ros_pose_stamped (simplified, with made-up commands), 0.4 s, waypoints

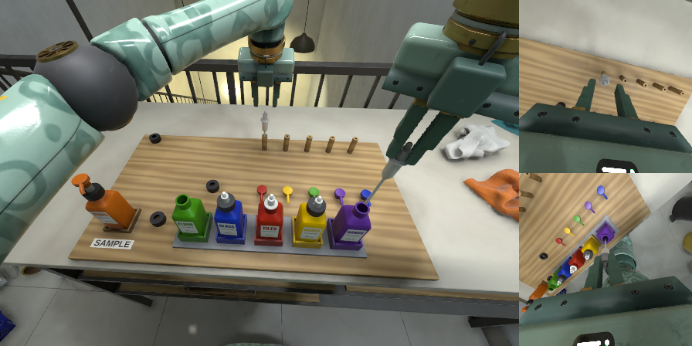R 382 -171 284, 0 0 -100, -51 -86 0, 12. L 658 4 181, 21 0 -98, -1 -100 0, 36. Base. Head 2 50. Camera 189 2 464, 64 2 -77, 4 -100 0
right_pose: {position: {x: 0.3821, y: -0.1708, z: 0.2845}, orientation: {x: -0.964, y: 0.265, z: 0.001, w: 0.001}}
right_gripper: {position: 0.0120}
left_pose: {position: {x: 0.6584, y: 0.0044, z: 0.1814}, orientation: {x: 0.995, y: -0.007, z: 0.104, w: 0.001}}
left_gripper: {position: 0.0356}
base: {forward: 0.0000, left: 0.0000, turn_left: 0.000}
head: {pan: 0.036, tilt: 0.874}

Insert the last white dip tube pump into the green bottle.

right_pose: {position: {x: 0.3820, y: -0.1707, z: 0.2280}, orientation: {x: -0.964, y: 0.265, z: 0.000, w: 0.001}}
right_gripper: {position: 0.0095}
left_pose: {position: {x: 0.6590, y: 0.0046, z: 0.1466}, orientation: {x: 0.995, y: -0.008, z: 0.104, w: 0.001}}
left_gripper: {position: 0.0246}
base: {forward: 0.0002, left: -0.0006, turn_left: 0.000}
